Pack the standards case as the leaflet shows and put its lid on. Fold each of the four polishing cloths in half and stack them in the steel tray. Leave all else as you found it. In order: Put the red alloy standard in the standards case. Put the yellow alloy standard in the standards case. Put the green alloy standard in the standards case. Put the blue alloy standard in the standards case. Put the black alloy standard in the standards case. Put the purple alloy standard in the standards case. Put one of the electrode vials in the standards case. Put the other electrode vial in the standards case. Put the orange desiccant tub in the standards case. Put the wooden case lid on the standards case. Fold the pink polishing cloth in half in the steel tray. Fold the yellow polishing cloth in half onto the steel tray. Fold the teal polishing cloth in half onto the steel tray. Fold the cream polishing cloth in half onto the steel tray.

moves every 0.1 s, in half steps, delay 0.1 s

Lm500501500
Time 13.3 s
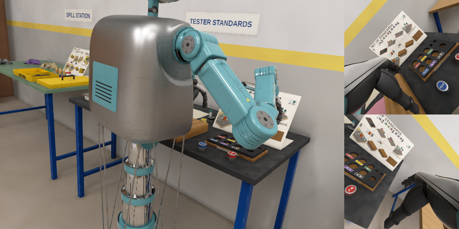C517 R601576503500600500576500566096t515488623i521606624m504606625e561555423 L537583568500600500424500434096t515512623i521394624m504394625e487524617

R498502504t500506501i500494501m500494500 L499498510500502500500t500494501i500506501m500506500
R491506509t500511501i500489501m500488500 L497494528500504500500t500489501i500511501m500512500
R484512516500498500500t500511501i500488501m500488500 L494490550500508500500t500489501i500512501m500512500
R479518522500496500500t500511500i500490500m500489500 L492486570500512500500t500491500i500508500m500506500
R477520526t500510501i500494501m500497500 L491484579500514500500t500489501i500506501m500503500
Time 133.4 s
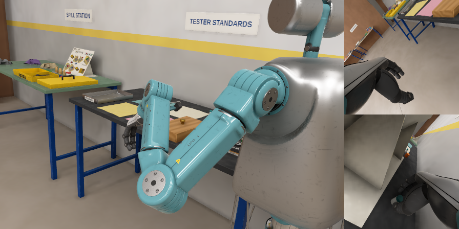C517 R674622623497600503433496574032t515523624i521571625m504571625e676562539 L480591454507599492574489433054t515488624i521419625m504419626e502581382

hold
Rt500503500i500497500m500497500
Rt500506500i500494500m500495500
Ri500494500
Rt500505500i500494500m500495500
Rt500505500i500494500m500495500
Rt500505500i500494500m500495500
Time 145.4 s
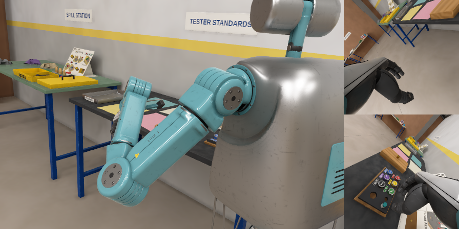C517 R618584545499600500434499575033t515523625i521571626m504572625e673583491 L465590462505599491563489423054t515488624i521419625m504419626e475581388

B509556446
B508550451
B506541460
B504531470
B502518482
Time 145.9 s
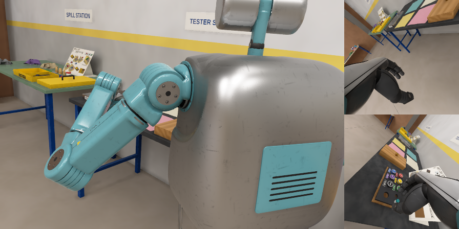C517 R612584527500600500450500587033t515523625i521571626m504572625e656583463 L446591475504599490547489412054t515488624i521419625m504419626e442581401

B501506493
B501501496
B501503492
B502507485
B503511478
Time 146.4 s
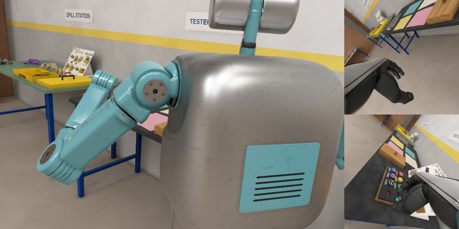C517 R613584524500600500454500589033t515523625i521571626m504572625e653583458 L444590479503599490543489410054t515488624i521419625m504419626e436581405

B504514472
B504517466
B505519461
B506521456
B508523451
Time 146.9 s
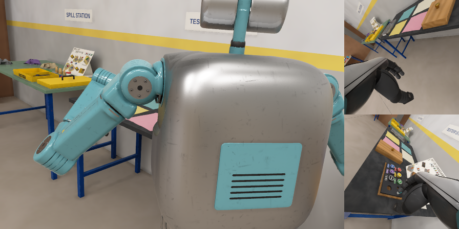C517 R616584516500600500465500594033t515523625i521571626m504572625e649583446 L444591491502599489532489406054t515488624i521419625m504419626e428581418

B509525447
B509527442
B509529438
B510531434
B511532430
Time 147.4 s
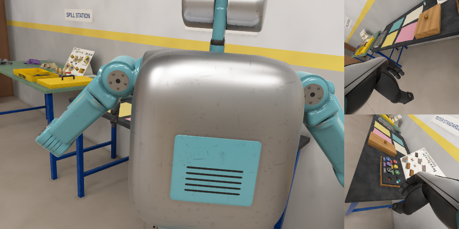C517 R622584501500600501486499599033t515523625i521571626m504572625e639583425 L448591514499599489511489401054t515488624i521419625m504419626e417581446

B512533427
B512535425
B512536423
B513537421
B513538419
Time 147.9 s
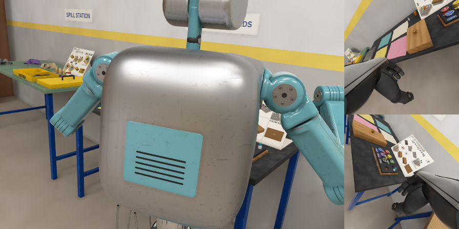C517 R624584479500600501515499599033t515523625i521571626m504572625e619583402 L461591541496599490482489402054t515488624i521419625m504419626e412581485

B514538418
B514538417
B514538417
B513538417
B513538418
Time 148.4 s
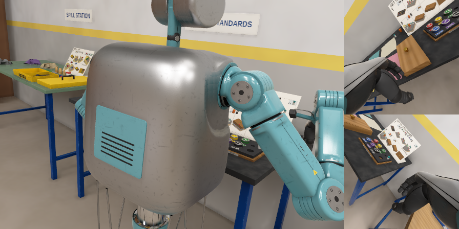C517 R619584456500600501545499589033t515523625i521571626m504572625e590583384 L485591566493599491452489413054t515488624i521419625m504419626e420581529

B513537420
B513536421
B512536423
B512535425
B512533428
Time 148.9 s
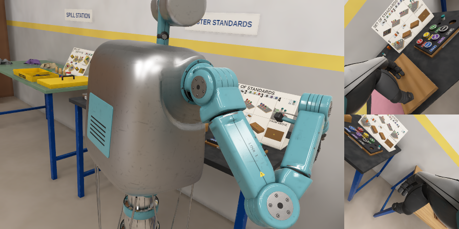C517 R608584436500600501571499571033t515523625i521571626m504572625e558583377 L514591582491599494428489432054t515488624i521419625m504419626e441581566

B511532432
B510530435
B509528439
B508526443
B508525448
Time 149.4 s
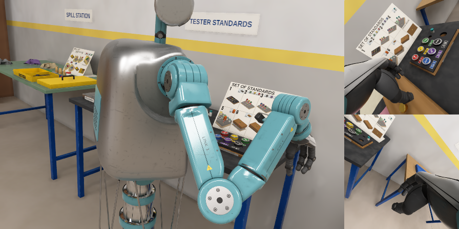C517 R594584422500600500587499550033t515523625i521571626m504572625e530583378 L541591588490599497412489453054t515488624i521419625m504419626e467581592

B507523453
B506520458
B505517463
B505515468
B504512474
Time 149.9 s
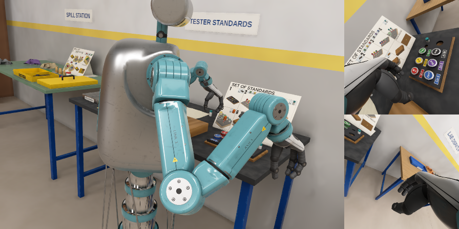C517 R582584415500600500594499534033t515523625i521571626m504572625e512583383 L560591588489599498405489469054t515488624i521419625m504419626e488581605

B503509480
B502507486
B501504491
hold
hold
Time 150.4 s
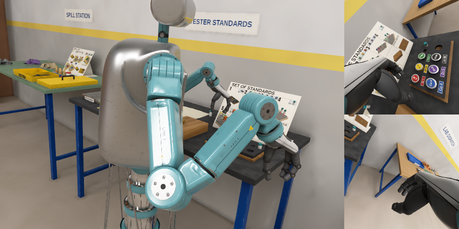C517 R578584413500600500596500527033t515523625i521571626m504572625e505583386 L568591587489599499403489476054t515488624i521419625m504419626e497581609

hold
R500492500e492480485 L500492500e500490504
R500478500e484450468 L500478500e497470508
R498466500e478428461 L500466500e495454511
R498466500e480426463 L498466500e493452511
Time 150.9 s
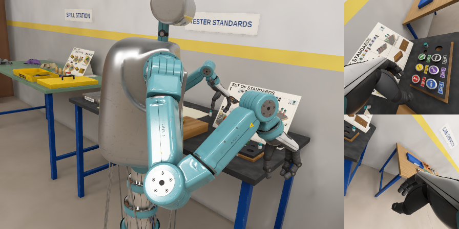C517 R578581413500600500596500527033t515523625i521571626m504572625e504578383 L568588587489599499403489476054t515488624i521419625m504419626e497578610

R500476500e484438468 L500476500e495462509
Re489460477 Le497480508
hold
hold
hold
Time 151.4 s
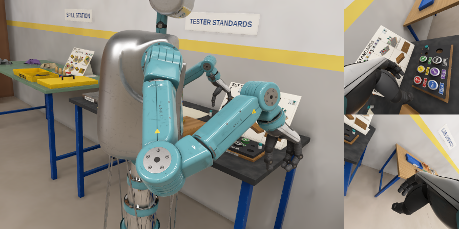C517 R577576413500600500596500527033t515523625i521571626m504572625e500565376 L568583587489599499403489476054t515488624i521419625m504419626e495570612

hold
B500502499
B502512498
B506527496
B508540495
B509547494
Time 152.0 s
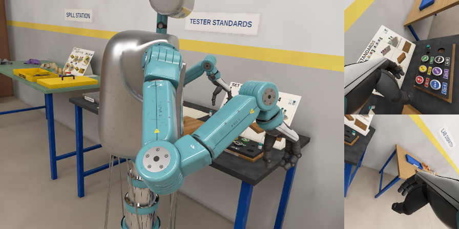C517 R577576417500600501596499526033t515523625i521571626m504572625e500565381 L569583591489599500403490477054t515488624i521419625m504419626e497570618

B509546494
B508537495
B505522497
hold
hold
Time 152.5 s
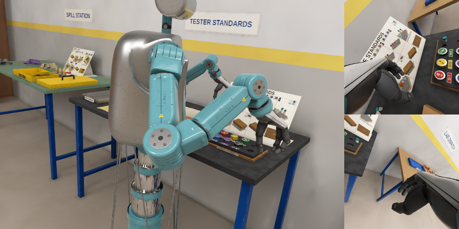C517 R579576439500600500597500524033t515523625i521571626m504572625e501565403 L574583613489599499403489479054t515488624i521419625m504419626e502570639

hold
hold
hold
L500500502
hold
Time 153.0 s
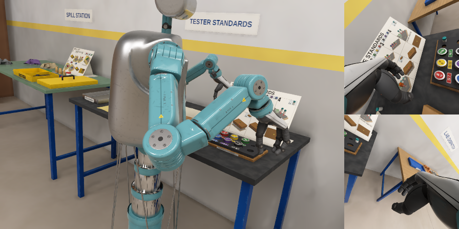C517 R579576437500600500597500524033t515523625i521571626m504572625e501565402 L574583611489599499403489479054t515488624i521419625m504419626e502570638

hold
hold
L490504515500502498500t500495500i500505500m500505500
L478508530500506498500
L467514545498510496500t500495500i500505500m500505500
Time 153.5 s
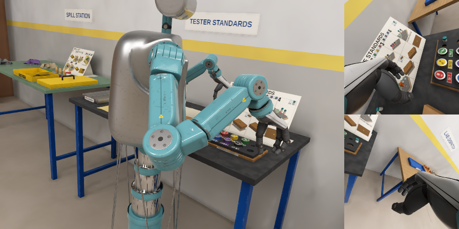C517 R579576437500600500597500524033t515523625i521571626m504572625e501565402 L573583613490599500403490479052t515487625i521420625m504420626e500570639

L457520558498512496500i500502500m500501500
L453522563500512496500t500492499i499505499m500503499
L454520565501512494500t500499500i500501500m500501500
L454520565501512494500
L452522565500512496500m500499500
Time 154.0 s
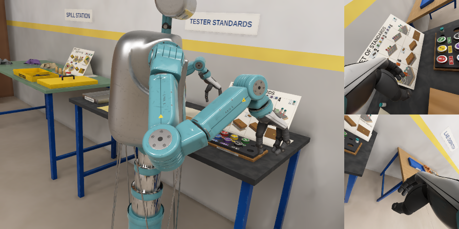C517 R579576437500600500597500524033t515523625i521571626m504572625e501565402 L563588628494600500401494490038t515479624i521427625m504426625e477570638

L452522565500514496500i500499500
L454520565500512496500
L464520566500510496500
L476522566500508496500
L498524566500502498500
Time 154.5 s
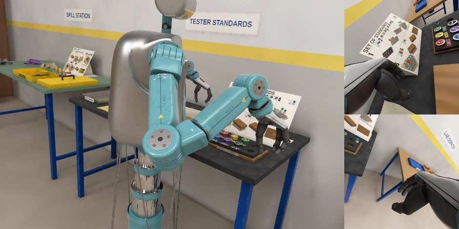C517 R579576437500600500597500524033t515523625i521571626m504572625e501565402 L551594645499600500400499501042t515482625i521425625m504425625e462570632

L521524567500496500500
L535522566502492500500
L541522567502490500500
L543522567502490500500
L541522567502492500500
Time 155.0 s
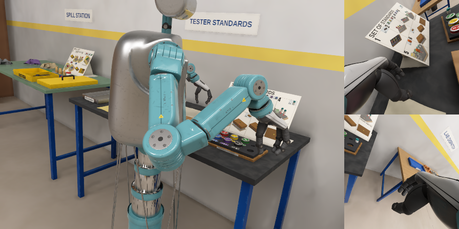C517 R579576437500600500597500524033t515523625i521571626m504572625e501565402 L556600664500600500400500498042t515482625i521425625m504425625e469568637

L541524565500492498500
L543526563500492498500
L546530560502492500500
L546534556
L543536547
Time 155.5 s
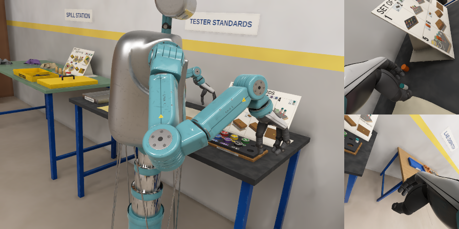C517 R579576437500600500597500524033t515523625i521571626m504572625e501565402 L567607681500600499400500491042t515482625i521425625m504425625e484565643

L538534537
L529528525
L520520516
L511510509
hold
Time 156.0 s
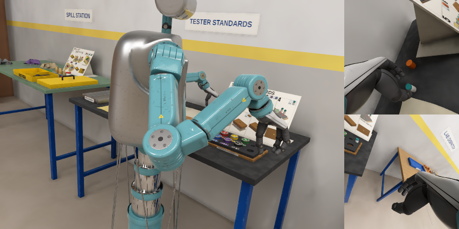C517 R579576437500600500597500524033t515523625i521571626m504572625e501565402 L576615691500600500400499490042t515482625i521425625m504425625e498563645

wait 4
L500500498
hold
L500500498
hold
hold
L498504500t500497500i500502500m500502500
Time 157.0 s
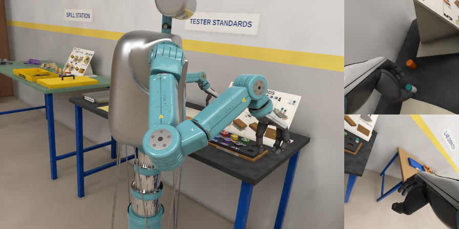C517 R579576437500600500597500524033t515523625i521571626m504572625e501565402 L576616691500600500400500490042t515482625i521425625m504425625e498563645

L496510500i500501500m500501500
L494516499t500492499i500504500m500502500
L494518499t500499500i499500500m501500500
L498520500t500494499i500504500m500502500
L500520500t500501500i500501500
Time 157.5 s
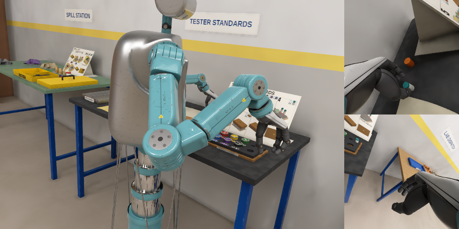C517 R579576437500600500597500524033t515523625i521571626m504572625e501565402 L575619691500600500400500490035t515477624i521427625m504426625e498564644

L500516500t500497500i500503500m500501500
L500510500t500503500i500499500m500501500
Li500499500
Li500499500
hold
hold
